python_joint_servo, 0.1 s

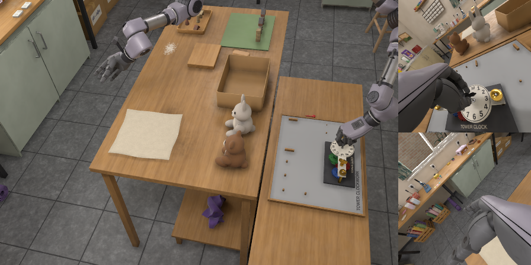R joints 48 -1 53 140 68 -34, 774 -276 354, 87 -8 -49, -31 -86 -40, 96, tips 15 -12 123, 26 105 124, 5 106 125, -16 106 122, -40 102 103. L joints -33 61 80 120 -38 -88, 244 547 115, 2 -3 -100, -78 63 -4, 7, tips 15 -36 124, 22 -59 125, 5 -58 125, -12 -43 55, -28 -40 51. Torso joints 675. Base. Camera 1312 867 1305, -45 -50 -74, -69 72 -6
right.servo_j([0.839, -0.023, 0.925, 2.438, 1.195, -0.597])
right.gripper.move(0.096)
right.move_thumb(0.015, -0.012, 0.123)
right.move_index(0.026, 0.105, 0.124)
right.move_middle(0.005, 0.106, 0.125)
right.move_ring(-0.016, 0.106, 0.122)
right.move_little(-0.040, 0.102, 0.103)
left.servo_j([-0.572, 1.067, 1.392, 2.095, -0.666, -1.542])
left.gripper.move(0.007)
left.move_thumb(0.015, -0.036, 0.124)
left.move_index(0.022, -0.059, 0.125)
left.move_middle(0.005, -0.058, 0.125)
left.move_ring(-0.012, -0.043, 0.055)
left.move_little(-0.028, -0.040, 0.051)
torso.move(0.675)
base.move(0.000, 0.000, 0.000)

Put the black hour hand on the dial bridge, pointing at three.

left.servo_j([-0.575, 1.065, 1.394, 2.094, -0.664, -1.544])
left.gripper.move(0.000)
left.move_thumb(0.016, -0.046, 0.121)
left.move_index(0.022, -0.054, 0.124)
left.move_middle(0.005, -0.053, 0.123)
left.move_ring(-0.012, -0.044, 0.055)
left.move_little(-0.027, -0.039, 0.051)
